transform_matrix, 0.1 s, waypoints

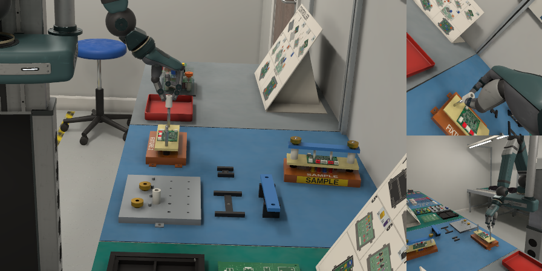R 32 443 130, 0 6 -100, -3 100 6, 4, tips 15 33 124, 16 60 125, 6 45 63. Base. Camera 1730 308 679, -92 13 -36, 12 99 4
matrix: -0.999 -0.032 0.000 0.032 -0.032 0.998 0.062 0.443 -0.002 0.062 -0.998 0.130; gripper: 0.004; thumb: 0.015 0.033 0.124; index: 0.016 0.060 0.125; middle: 0.006 0.045 0.063
base: 0.000 0.000 0.000

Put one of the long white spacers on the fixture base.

matrix: -1.000 -0.016 -0.001 0.032 -0.016 0.998 0.063 0.443 0.000 0.063 -0.998 0.124; gripper: 0.000; thumb: 0.016 0.045 0.120; index: 0.018 0.049 0.122
